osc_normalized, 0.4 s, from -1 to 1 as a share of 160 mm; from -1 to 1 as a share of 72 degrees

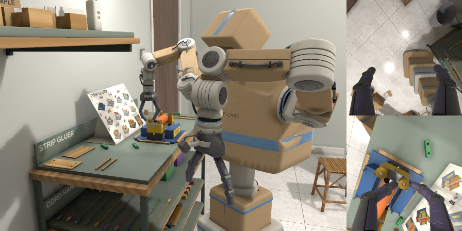R 32 -619 947, 0 0 -100, 88 -47 -1, 28, tips 0 -24 145, 0 21 146. L 391 219 995, 0 0 -100, 0 -100 0, 126, tips 0 75 146, 0 -74 147. Base. Camera 876 728 1354, -58 -78 -24, -80 60 -1

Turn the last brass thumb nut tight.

[-0.001, 0.001, -0.002, 0.002, -0.002, 0.666, 0.50, 0.000, -0.007, 0.001, 0.000, 0.013, 0.000, 0.000, 0.000, 0.000, 0.000, 0.000, 0.000, -1.00, 0.000, 0.000, 0.000, 0.000, 0.000, 0.000, 0.000, 0.000, 0.000]
